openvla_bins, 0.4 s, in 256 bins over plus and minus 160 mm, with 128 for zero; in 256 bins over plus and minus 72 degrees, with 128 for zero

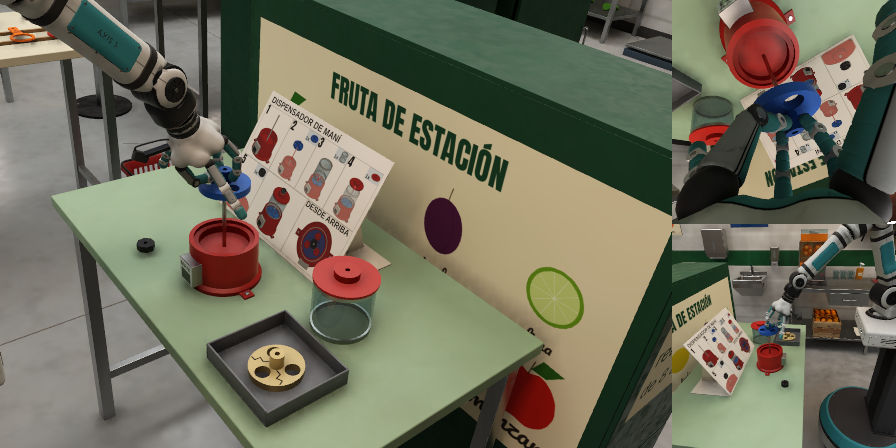R -225 -85 1234, 22 54 81, 63 -72 31, 22, tips 0 3 137, 112 -36 129, 18 20 149, -18 21 149, -112 -36 130. Camera 843, 9 -84 -54

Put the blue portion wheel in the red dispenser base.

125 158 148 127 127 129 11 128 128 128 128 128 128 128 128 128 128 128 128 128 128 128
